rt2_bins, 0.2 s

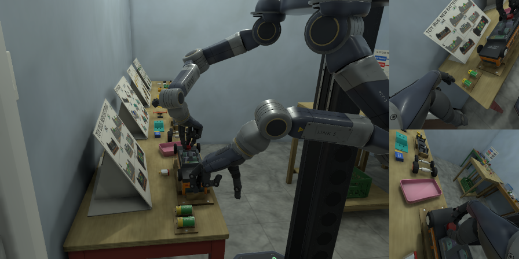R 382 -150 111, 2 0 -100, -69 -72 -1, 15, tips 14 32 124, 24 60 125, 6 64 125, -10 41 60, -22 41 54. L 351 254 153, 0 0 -100, -91 42 0, 90, tips 15 5 124, 23 -99 126, 6 -100 125, -10 -40 66, -21 -39 60. Base. Camera 496 844 530, -13 -93 -34, -99 13 2

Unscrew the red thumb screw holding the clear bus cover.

0 127 128 128 127 130 157 255 129 127 128 128 128 128 128 128 128 128 128 128 128 128 128 128 128 128 128 128 128 17 128 128 128 128 128 128 128 128 128 128 128 128 128 128 128 128 128 128
